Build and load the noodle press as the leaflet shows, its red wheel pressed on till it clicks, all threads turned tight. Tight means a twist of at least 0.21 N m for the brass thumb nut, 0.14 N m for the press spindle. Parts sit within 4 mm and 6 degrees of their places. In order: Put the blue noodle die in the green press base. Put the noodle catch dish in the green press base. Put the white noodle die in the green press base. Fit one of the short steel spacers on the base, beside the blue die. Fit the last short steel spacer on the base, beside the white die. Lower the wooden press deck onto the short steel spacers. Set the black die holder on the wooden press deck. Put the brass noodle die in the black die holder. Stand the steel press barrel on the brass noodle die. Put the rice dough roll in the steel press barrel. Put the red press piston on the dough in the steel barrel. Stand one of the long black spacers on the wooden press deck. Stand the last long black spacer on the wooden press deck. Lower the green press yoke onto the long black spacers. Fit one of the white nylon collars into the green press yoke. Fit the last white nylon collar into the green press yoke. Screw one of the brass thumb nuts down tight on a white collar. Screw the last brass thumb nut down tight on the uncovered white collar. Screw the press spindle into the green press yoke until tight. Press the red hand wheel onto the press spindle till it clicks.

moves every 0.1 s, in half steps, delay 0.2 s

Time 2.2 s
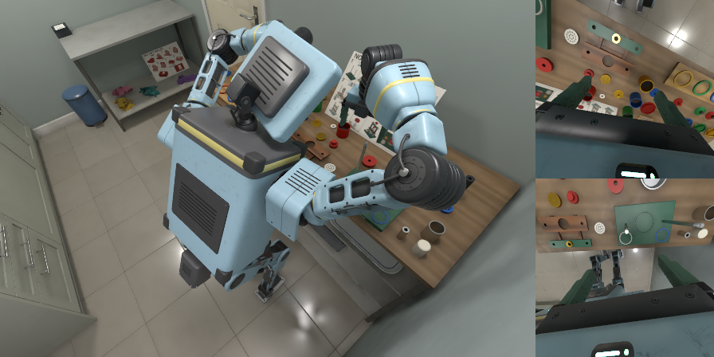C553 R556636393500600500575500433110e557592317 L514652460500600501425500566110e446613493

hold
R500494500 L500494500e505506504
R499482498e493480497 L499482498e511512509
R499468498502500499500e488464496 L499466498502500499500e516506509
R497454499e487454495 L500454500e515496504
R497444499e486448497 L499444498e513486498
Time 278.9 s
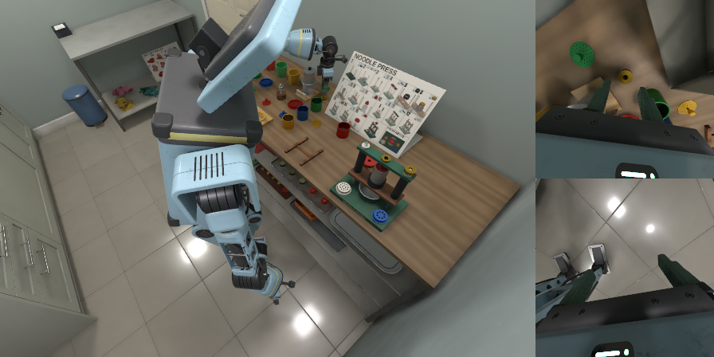C553 R480833329500600500514500401110e466704312 L555699541501600500497500400048e479631536

hold
hold
hold
L502500499
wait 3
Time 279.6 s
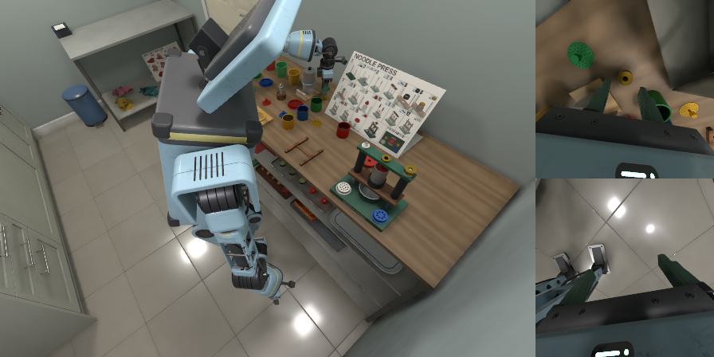C553 R480833329500600500514500401110e466704312 L555700541501600500498500400048e479632536

L500518500
L500536500
L500544500
L502540499
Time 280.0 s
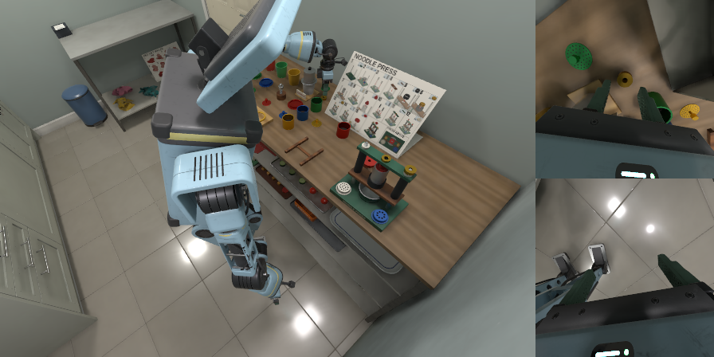C553 R480833329500600500514500401110e466704312 L556702541501600500497500400048e479632535

L502536499
L500528500
L500516500
hold
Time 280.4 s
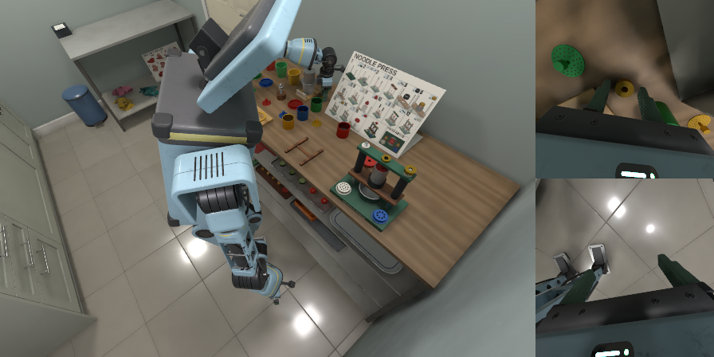C553 R480833329500600500514500401110e466704312 L556711541500600500497500400048e481636534

hold
hold
L500500500500500500460
L500500500500500500460
L500500500500500500460
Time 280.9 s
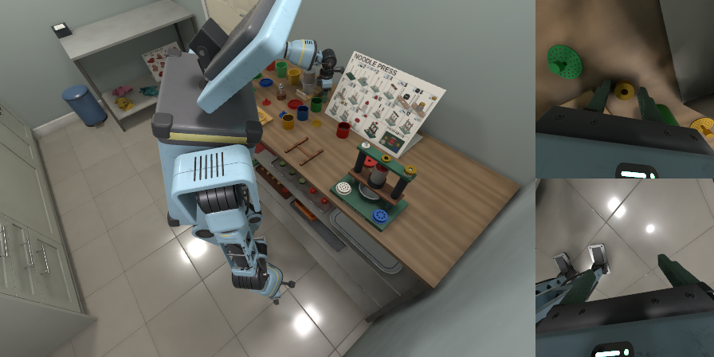C553 R480833329500600500514500401110e466704312 L556712541501600500497500400048e481637534

L500500500500500500469
hold
hold
L500484500
L500458500
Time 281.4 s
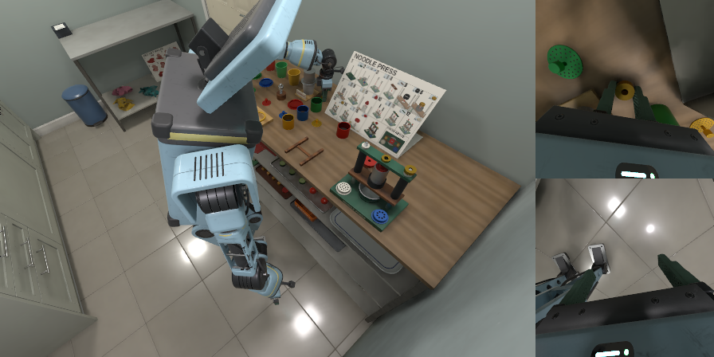C553 R480833329500600500514500401110e466704312 L556712541501600500497500400031e481637534

L500442500
L498444501
L500462500
L500482500
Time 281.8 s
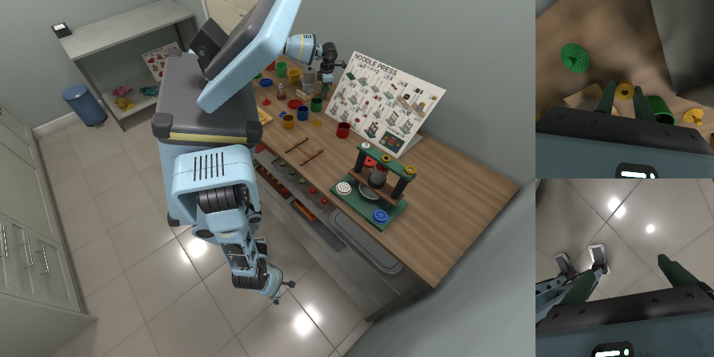C553 R480833329500600500514500401110e466704312 L556703541501600500498500400031e480634535

L500496500
hold
hold
L497472485500490500500
L493442466500476500500
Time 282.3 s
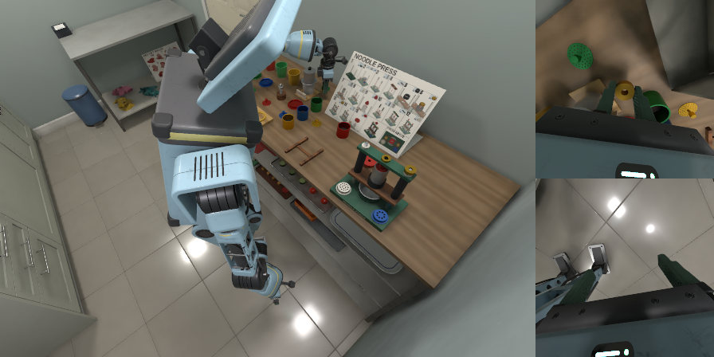C553 R480833329500600500514500401110e466704312 L556699541501600500497500400031e479632535

L485434440500468500500
L480442414501466502500
L477450404501466502500e491478504
L477456399498466501500e497480502
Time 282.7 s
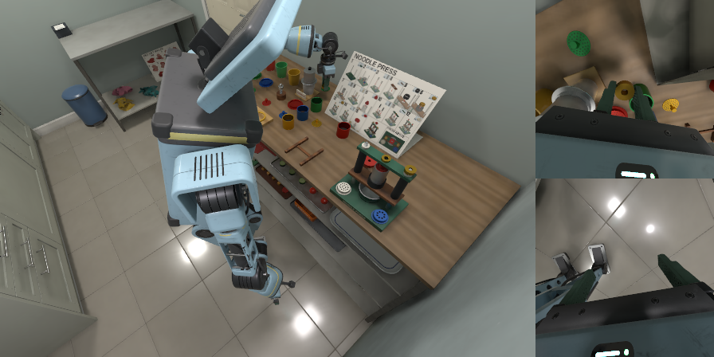C553 R480833329500600500514500401110e466704312 L554690533501600500513500401031e476629537

L474460396497466499500e506484498
L474466396498468501500
L479462396498468501500
L482466393498466501500
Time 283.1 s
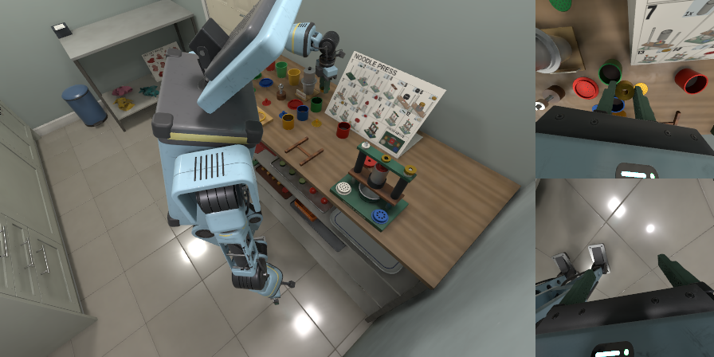C553 R479833329500600500514500401110e466704312 L548680511501600501538500407031e475625538

L488466394500466500500
L492464394500466500500
L496464396498466501500e556474461
L502464394498466501500
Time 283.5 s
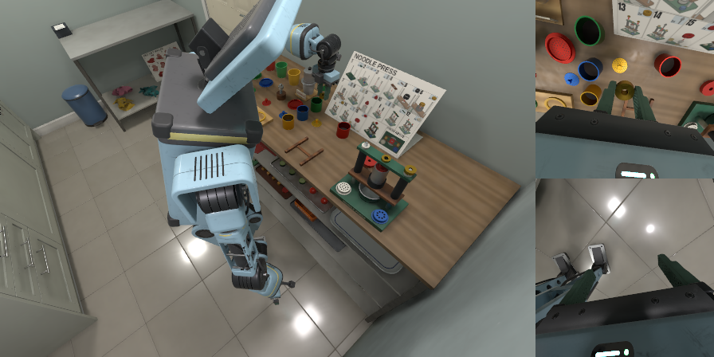C553 R480833329500600500514500401110e466704312 L544672488501600500560500420031e482622534

L508462395500466500500
L512466394500466500500
L520464396499466498500
L523464396499466498500
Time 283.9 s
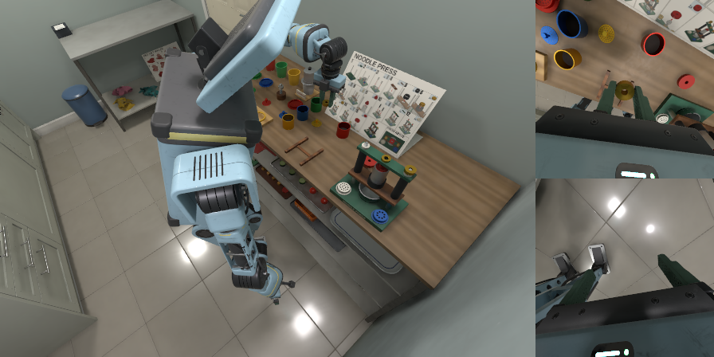C553 R480833329500600500514500401110e466704313 L544664465500600500578500438031e495617524

L528464400500468500500
L534464401498468501500
L538466401498468501500e546468408
L539466402499468498500
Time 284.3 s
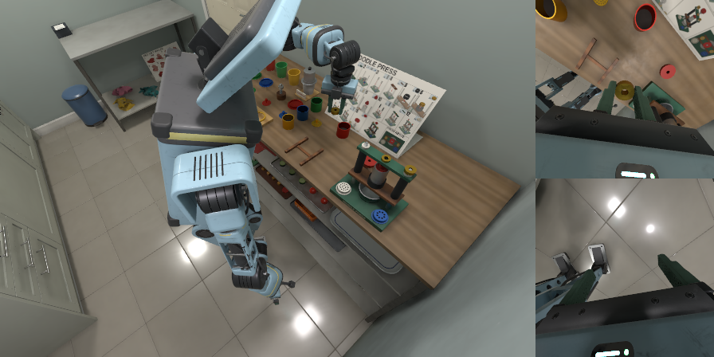C553 R480833329500600500514500401110e466704313 L549656442501600500592499460031e509612507

L541468401501466497500
L541470401499466498500
L539480402500464500500
L538488411500464500500
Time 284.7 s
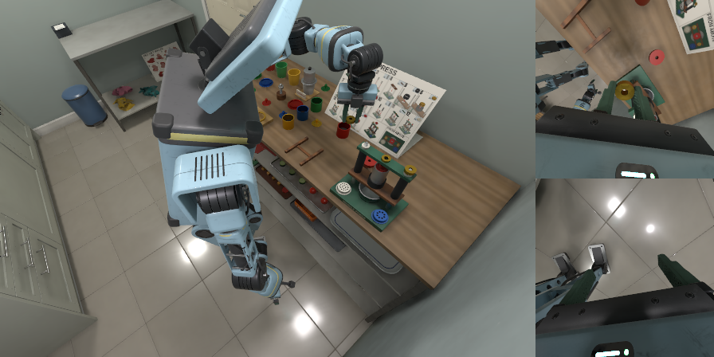C553 R480833329500600500514500401110e466704312 L558648420501600500599499484031e518605485

L528504435499470498500
L517520464499480498500
L508518487499490498500
hold
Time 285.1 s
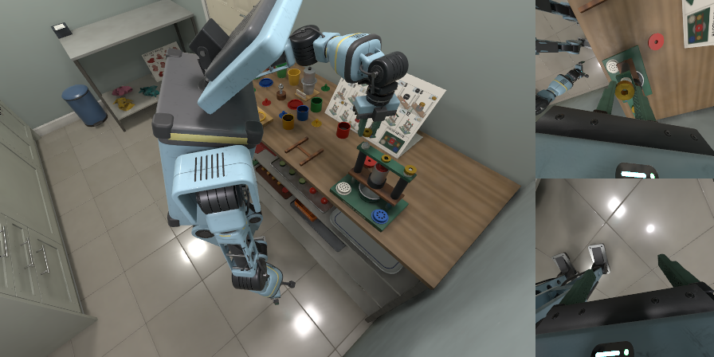C553 R480833329500600500514500401110e466704312 L565646400500600500600500510031e521603463

hold
L500500500500500500500
L500502500
L499510503
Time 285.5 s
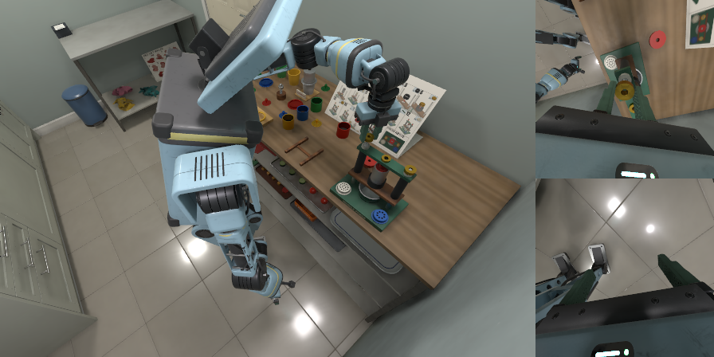C553 R480833329500600500514500401110e466704312 L566648399501600499599499514031e521604462

L499516506503500501500
L499516503
L500514500
L500514500
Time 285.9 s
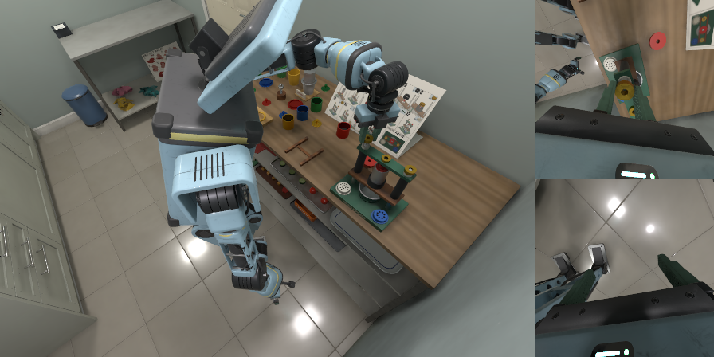C553 R480833329500600500514500401110e466704312 L566651399501600501599499515031e521605462

L501512502
L500508500
hold
hold
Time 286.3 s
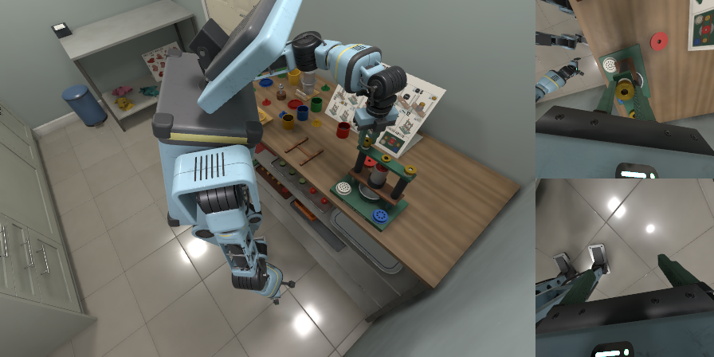C553 R480833329500600500514500401110e466704312 L566653399501600501599499515031e522607462

L500502500500544500500
L500502500500590500500
L500502500500606500500
L500502500500608500500
L500502500501608502500
